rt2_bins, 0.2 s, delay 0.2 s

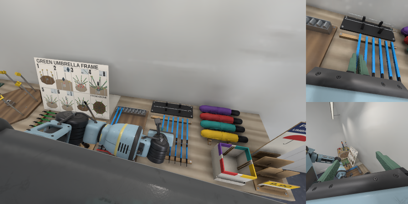R 435 -236 539, 31 95 -7, 95 -31 4, 110. L 449 56 30, 75 4 -66, 6 -100 0, 7. Base. Head 14 49. Camera 116 19 638, 63 16 -76, 25 -97 0

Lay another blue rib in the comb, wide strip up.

0 128 128 128 128 128 128 0 126 149 147 128 128 130 255 128 128 128 128 128
